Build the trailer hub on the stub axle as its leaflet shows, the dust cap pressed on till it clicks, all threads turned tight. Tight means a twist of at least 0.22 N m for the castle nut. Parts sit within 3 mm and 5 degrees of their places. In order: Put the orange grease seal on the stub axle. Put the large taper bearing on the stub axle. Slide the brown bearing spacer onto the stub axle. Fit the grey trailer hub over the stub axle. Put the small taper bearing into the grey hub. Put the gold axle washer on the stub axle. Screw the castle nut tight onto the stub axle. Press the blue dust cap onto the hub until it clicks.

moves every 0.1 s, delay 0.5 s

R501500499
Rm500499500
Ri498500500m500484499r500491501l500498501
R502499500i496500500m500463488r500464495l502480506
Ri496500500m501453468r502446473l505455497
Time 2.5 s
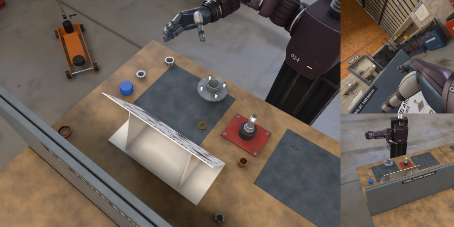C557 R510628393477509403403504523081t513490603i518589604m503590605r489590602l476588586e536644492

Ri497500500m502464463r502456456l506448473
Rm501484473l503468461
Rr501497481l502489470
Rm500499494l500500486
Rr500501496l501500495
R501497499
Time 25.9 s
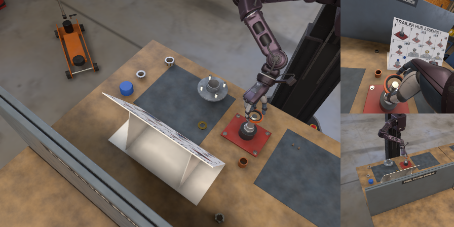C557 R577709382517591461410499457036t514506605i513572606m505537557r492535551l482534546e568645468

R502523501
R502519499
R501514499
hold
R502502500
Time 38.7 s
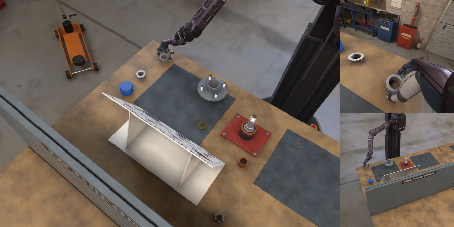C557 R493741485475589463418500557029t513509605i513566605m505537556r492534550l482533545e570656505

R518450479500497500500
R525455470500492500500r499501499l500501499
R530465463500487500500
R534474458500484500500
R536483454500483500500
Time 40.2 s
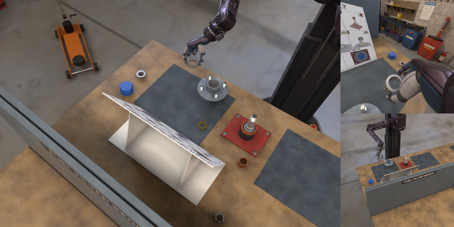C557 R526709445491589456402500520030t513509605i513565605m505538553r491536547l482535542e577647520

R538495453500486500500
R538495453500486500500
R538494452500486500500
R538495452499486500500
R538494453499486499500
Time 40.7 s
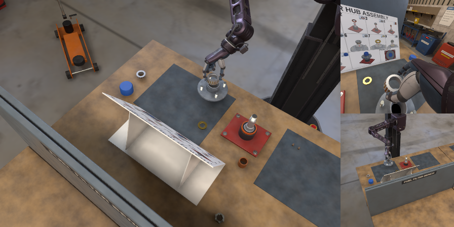C557 R544707422501589455400500496030t513509605i513565605m505538553r491536547l482535542e572649510

R538495454500486500500
R536494456500487500500
R530496464500489500500
R520497477499493500500
R511497489499496500500
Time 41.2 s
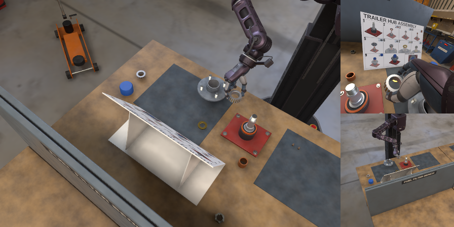C557 R562705399512589456404500473030t513509605i513565605m505538553r491536547l482535542e567653492

R505498497
hold
R501499500
hold
hold
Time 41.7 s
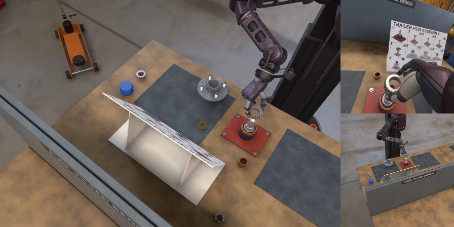C557 R576703382520589459410500457030t513509605i513565605m505538553r491536547l482535542e567655475

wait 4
R501499502
hold
Rt503521496r500501500
hold
hold
R502505500
R502510501e500501499
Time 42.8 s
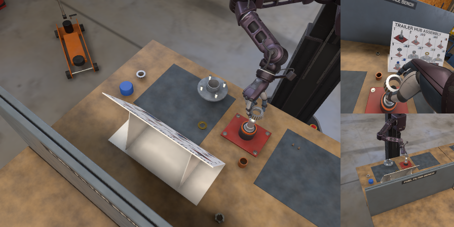C557 R576703382520589459410500456030t513509605i513565605m505538553r491536547l482535542e567656475

R501515501e500502499
R501516501
R501521501t500520497
R501524501
R501526500
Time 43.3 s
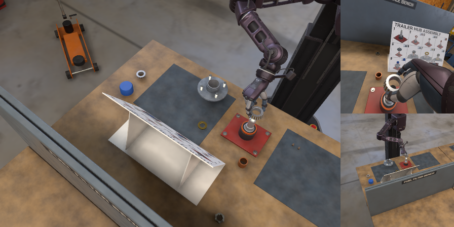C557 R576704382520589459410500456029t515510604i513566606m505538553r491536547l482535542e567656475

R502526500
R502525500
R501523501
R501518501
R501513501
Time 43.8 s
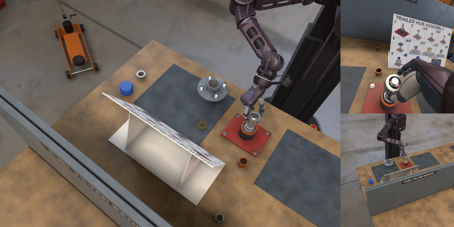C557 R576713383520589459410500456029t514510604i513566606m505538553r491536547l482535542e568659474

R501507500
hold
hold
Rt501516498i501484497
Rt500505500i500495500
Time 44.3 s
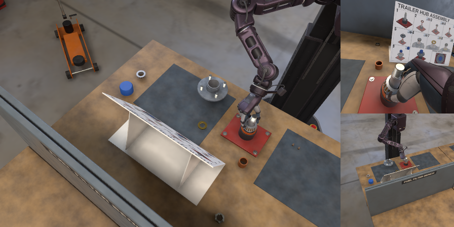C557 R576725383520589459410500456030t514509604i513566606m505538553r491536547l482535542e569664472

Rt500499500i500501500
Rt500497500i500503500
Rt500495500i500505500
Rt499495500i500507500m500499504r500499503l500499503
Rt499498500i500505500m500500505l500499502
Rt499501500m500500505r500498506l501498505
Rm500500505r500500504l500499502
Rm500499504l501498503
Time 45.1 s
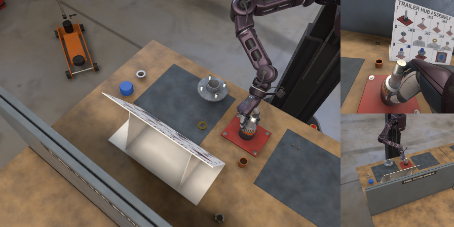C557 R576727382520589459410500456034t514507605i513568606m505538553r491536547l482535542e569665472

Rm500499504r500500502l501499502
Rl501499502
Rm500500501
Rr500500501l500500501
R502495500
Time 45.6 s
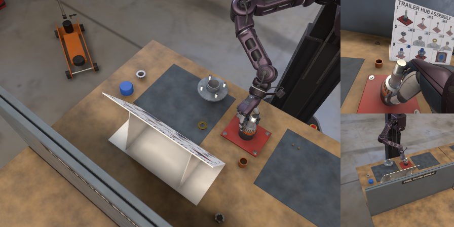C557 R576727383520589459410500456038t513505605i513574606m505537559r491535552l482533547e569665472

R502486500r500499501
R501472500l500501501e497485503
R501458501
R501450497500501500500
R500452490500502500500
R499464484501506500500
R499480483501513500500
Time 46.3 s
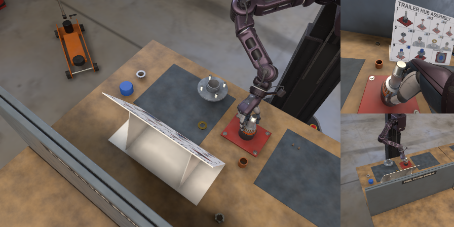C557 R576725382520589459410500456038t513505605i513574606m505536562r492534555l482532549e569664472

R500493484500518500500
R500500485500520501500e507499469
R500503483500520501500e509497466
R500503481500520501500e511494464
R500505479500520500500e514490461
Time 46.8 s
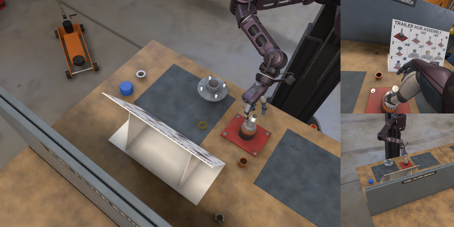C557 R576705380519589458409500459038t513505605i513574606m505536562r492534555l482533550e568656471

R500507480500520500500e517482459
R499509481500520500500e520477458
R499510483500520501500
R500513485500520501500
R500516486500518501500e525498465
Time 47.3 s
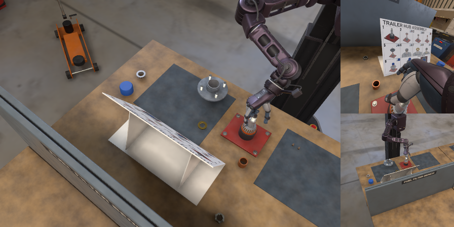C557 R574704371505589455401500490038t513505605i513574606m505536562r492534555l482533550e571655456

R500523487500513501500e525502469
R500534488500507500500e523512474
R500538491e518518482
R500532495
R501522499
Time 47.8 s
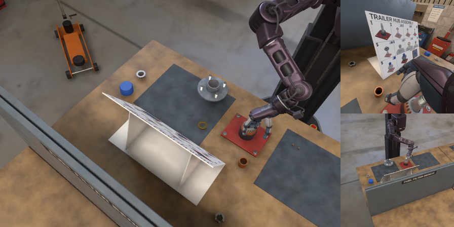C557 R573709362490589456403500523038t513505605i513574606m505536562r492534555l482533550e581649437

hold
R502502501
hold
hold
hold
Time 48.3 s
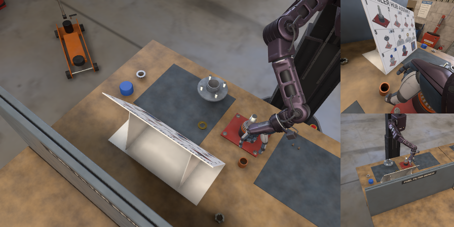C557 R572724357484589458406500535038t513505605i513574606m505536562r492534555l482533550e591654426

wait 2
R498505497t500504500i500497500
R495511493
R493518490t500504500i500497500
R493520489t500499500i500501500
R495520491t500511499i500489499m500500499r500500499l500500499
R497517494t500501500i500498500m500501500r500500501l501500500
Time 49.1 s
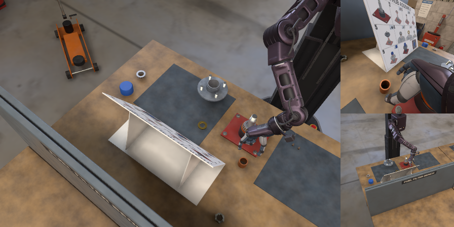C557 R572727357484589457406500534037t513505605i513574606m505536562r492534555l482533550e592656425

R499515498t501516498i501484498m500500499r500500499l500500499
R501513500t500496500i500504500m500500501r500500501l500500501
R501508501
Rt499491500
Rt500496500
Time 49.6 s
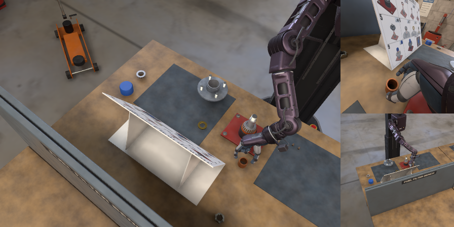C557 R569736352485589458406500534026t513512604i513566605m505536562r492534555l482533550e597664422

Rt500499500
hold
Rt500506500i500495500
hold
Rt500505500i500495500
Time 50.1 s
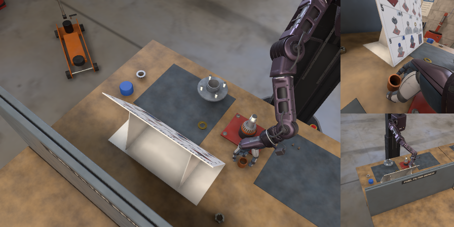C557 R568740352485589457406500534030t513510604i513568605m505537563r492534556l482533551e600669421

Rt500504500i500495500
Rt500504500i500495500
Ri500495500
Rt500504500i500495500
Rt500501500i500498500
Rt500505499i500494499m500500499r500500499l500500499
Rt501510498i501490497m500500497r500500497l501500498
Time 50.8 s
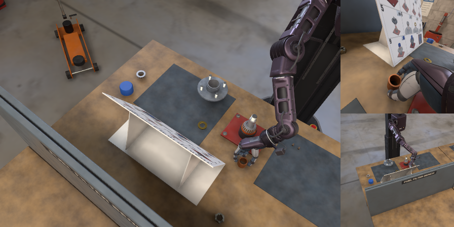C557 R569740352484589457406500534022t513515604i513563605m505537563r492534556l482533551e600669421

Rt501511498i502488497
Rt501513498i502487497m500500497l501500498
Rt501513497i501488497m500500497r500500498l501500498
Rr500500498
Rm500500497r500500498l500500498
hold
R501495500m500500497r500500498l500500498
R501489500
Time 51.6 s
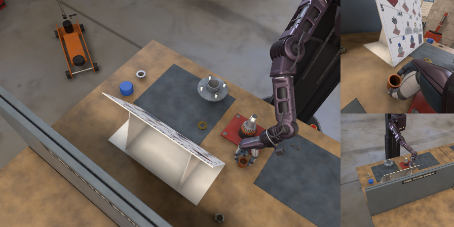C557 R569740352484589457406500534016t513519604i514559605m505537559r492534553l483533548e600669421

R501479500
R501469501m500501498r500501498l500501498e488474503
R502455503
R503446506
R504442510
R504444513500498500500t500512497r500501499l500501499
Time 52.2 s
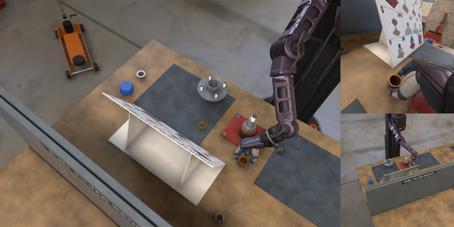C557 R569739351484589458406500534016t513519604i512559605m505537554r492533550l482533545e600668421

R504454515500492500500e478465523
R504465517500485500500e477470527
R504475519500481500500
R505482521500480500500r499501499
R505488523501480500500
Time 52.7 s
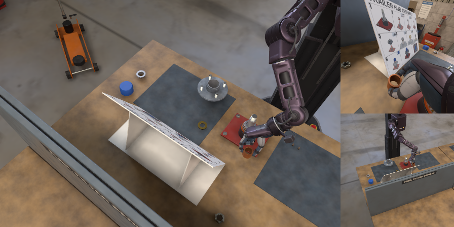C557 R569718353484589457406500534017t513519604i512559605m505538553r492534548l482534543e591652425

R506492524501480500500
R507495525500480500500
R507498525500481500500
R506500524500480499500
R506500521500480499500
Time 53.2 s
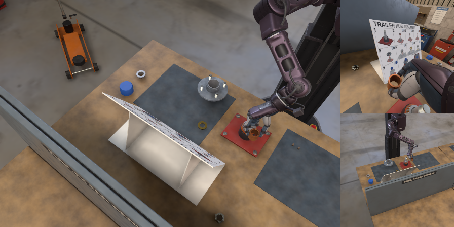C557 R571702361494589454401500512017t512519604i512559605m505538553r492535547l482535543e580639439

R505500519500480500500
R505500517500482500500
R505503517500488500500
R505505518
R505504513
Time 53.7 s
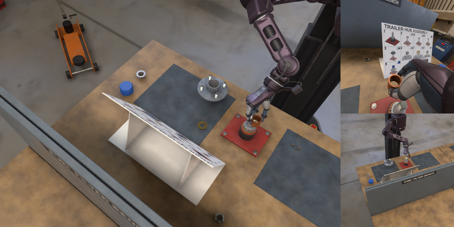C557 R574700373509589456402500479017t512519604i512559605m505538553r491536547l482535542e571638457

R503501506
hold
hold
hold
hold
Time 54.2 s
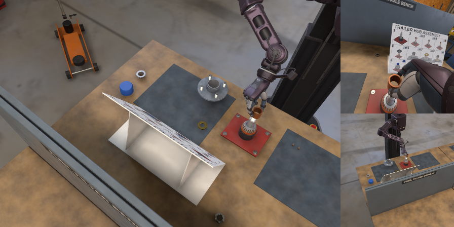C557 R576702382520589459410500456017t512519604i512559605m505538553r491536547l482535542e568640470

hold
R501504499
R501509498
R501513499
R501513500
R501516501
R501519500
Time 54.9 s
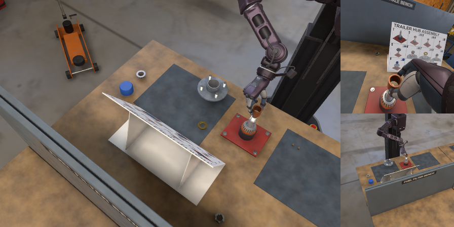C557 R576702383520589459410500457017t512519604i512559605m505538553r491536547l482535542e568641472

R501522500
R501523500
R501521500
R502518500
R501514500
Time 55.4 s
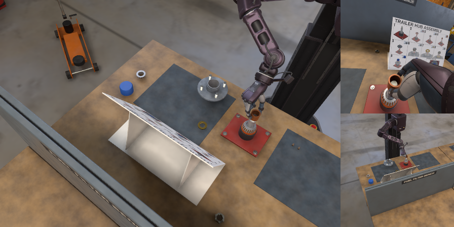C557 R576709383520589459410500457017t512519604i512559605m505538553r491536547l482535542e568643470

R501511501
R501506501
hold
hold
Rt502510498i501491498
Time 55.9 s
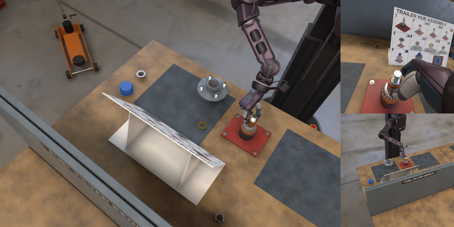C557 R576719383520589459410500457017t512519604i512559605m505538553r491536547l482535542e568649467

Rt500497502i501508500m500499509r500498503l500500501
Rt499476500i501530496m499512532r500501526l502496512
Rt501458491i504546488m498545543r498530549l500506536
Rt499458486i505542485m498570528r495568540l495540543
R502501499t500474487i504524488m499561513r496570518l489572517
Rt500487490m500534496r501545496l492562495
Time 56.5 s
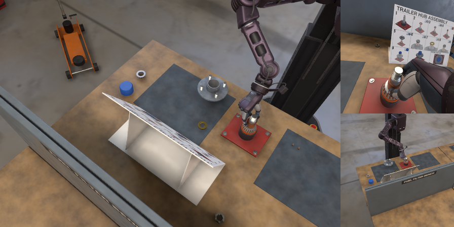C557 R576722383520589459410500457017t512519604i512559605m505538553r491536547l482535542e568650467

Ri501503498m500513495l497532484
Rm500507497r502509494l501508493
R501493501l501504495
R501485501l500503496
R500471502r500502499l500503497
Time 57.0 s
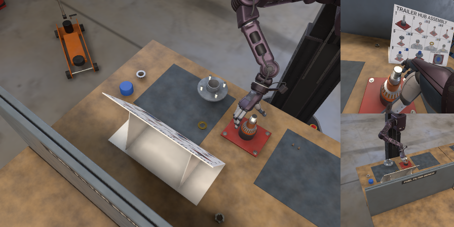C557 R576722383520589459410500457081t512475595i517607592m503597596r487590597l478570589e568651466

R499457504
R495457514500498502500
R490472527501496504500
R486491537502492507500
R485502537502489511500
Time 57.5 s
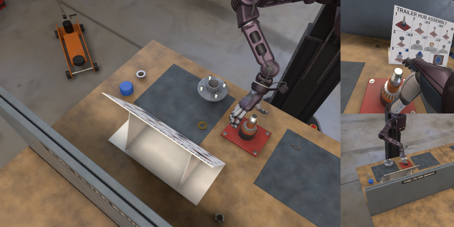C557 R576720383520589459410500457081t513469590i518610590m503610591r490610588l475603573e568650467

R485507537503486514500
R485510539503486515500
R483512543503485514500
R481515548503486514500
R479516550503486515500
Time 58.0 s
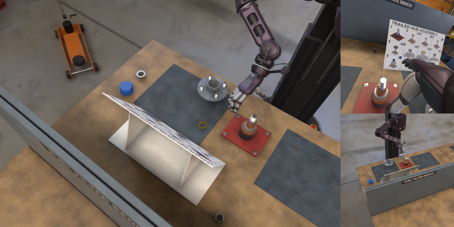C557 R572705392517590461412496452081t513469590i518610590m503611591r490611588l474605569e567645482

R479517551503486515500
R479517551503486515500
R480516548503486514500
R483514541503488512500
R488510529502492508500
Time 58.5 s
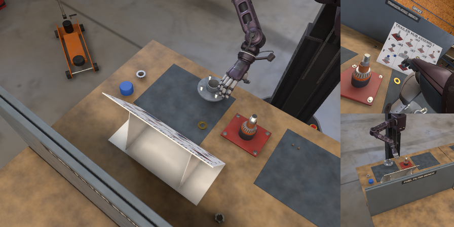C557 R564710412504595468429480433081t513469590i518610590m503611591r490611588l474605569e570651505

R494506516501496504500
R497503507501498502500
hold
hold
hold
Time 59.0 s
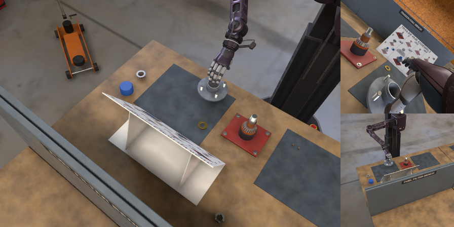C557 R553718436488595471453469418081t513469590i518610590m503611591r490611588l474605569e581654526

hold
hold
hold
hold
hold
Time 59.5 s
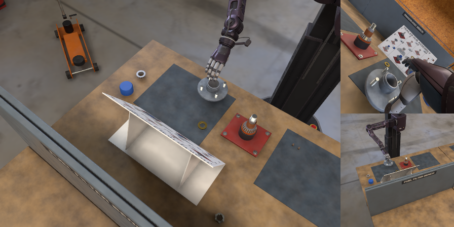C557 R551720440485595472458468415081t513469590i518610590m503611591r490611588l474605569e582653529

R501500498
hold
R501500498
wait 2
R500505497
R499512495
R498519493
R499521493
R499520495e494509489
R500517497e493502489
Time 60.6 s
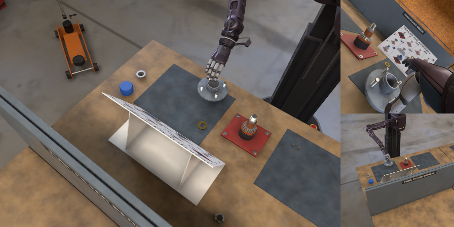C557 R551720440485595472457468415081t513469590i518610590m503611591r490611588l474605569e582654528

R499515499e490493486
R500514498e488490482
R501513498e488490481
R502511498e491494484
R502507499e495497490
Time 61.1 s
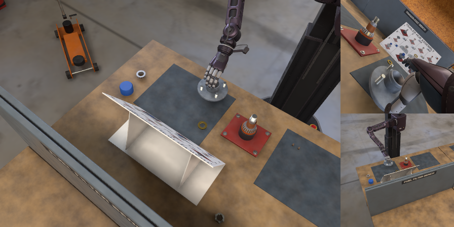C557 R550728437485595472457468415081t513469590i518610590m503611591r490611588l474605569e580659524

hold
hold
hold
hold
hold
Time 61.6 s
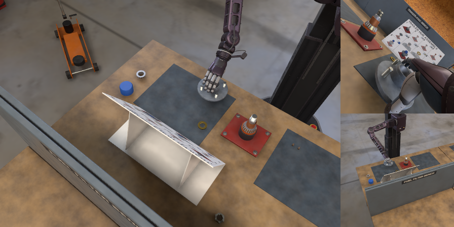C557 R550735437485595472458468415081t513469590i518610590m503611591r490611588l474605569e575655517

hold
hold
hold
R501499500
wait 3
R501499500t500504504i500493505m500495504r500495504l501497504
hold
Rt500504504i500493505m500495504r500495504l501497504
R501499500i500494504m500495504r500495504l501496505
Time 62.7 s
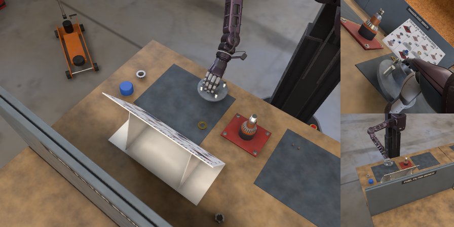C557 R550736437485595472457468415081t513469590i518610590m503611591r490611588l474605569e575655516

Ri500495504m500495504r500495504l501495505e498497499
Rt500502501i500501500m500495504r500495504l501495504
Rt500503502m500495504r500495504l501496504
Rt500504502i499500499m500495503r500494504l500496504
Rt500504502m500494503r500494504l500496504
Rt500504503m500498501r500493503l500496503
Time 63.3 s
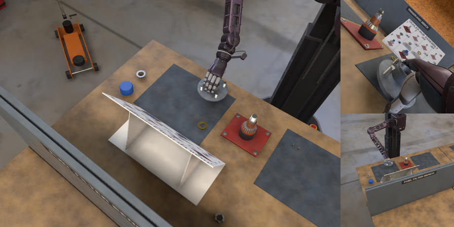C557 R550736437485595472457468415081t513474594i518602596m503604597r490604593l476601575e575655516

Rt500504503r500493503l500494504e498498498
Rt500504502r500499500l500493505
Rt500504502l500496503
Rl500497502
Rt500503502l500497502
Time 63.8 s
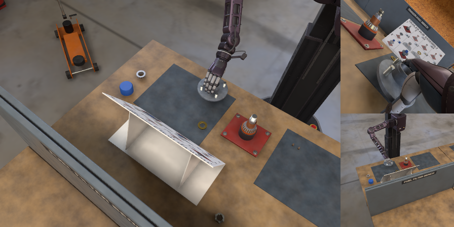C557 R550736437485595472458468415081t513479597i518603595m503597601r490596599l476594582e574654516

Rt500503502l500497502e498497499
Rt500504502l500497502
Rt500505502l500496502
Rt500510503i500496502m500496501l500508495
Rt501529504i500488505m500490502r500496501
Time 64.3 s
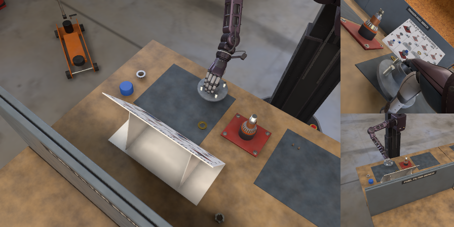C557 R550736437485595472458468415081t513484600i518604595m503597601r489595599l477587586e574654515

Rt502547500i499479507m500485502r501493502
Rt502549497i499478507m500483502r501492503
Rt502544497m501482503r501492502
R501499499
R501497498r501492502
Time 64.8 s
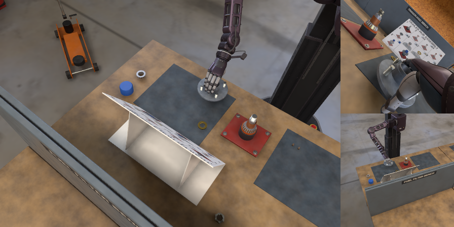C557 R550736437485595472458468415081t512489603i518603595m503597601r489595599l477587586e574653515

R501496498t501542497m501482503r502494502
R501495499e499496501
R501494499
R501493499
R501491499
